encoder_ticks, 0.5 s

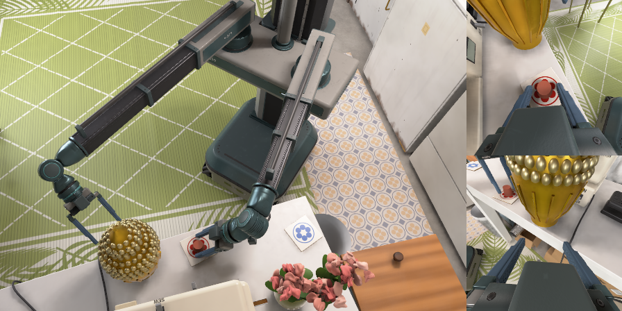R joints 6 206 235 50 -88 -89, 915 -79 58, 12 76 -64, 99 -15 1, 80. L joints 12 121 150 38 -76 -72, 793 180 28, 36 -53 -77, -82 -57 1, 51. Torso joints 520. Camera 1041 439 1170, -43 -26 -86, -54 84 2
2117,206,235,2616,1048,1038,80,2181,121,150,2475,1186,1231,51,520

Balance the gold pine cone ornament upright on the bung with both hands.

2112,208,237,2616,1052,1042,80,2198,119,147,2524,1191,1203,80,520
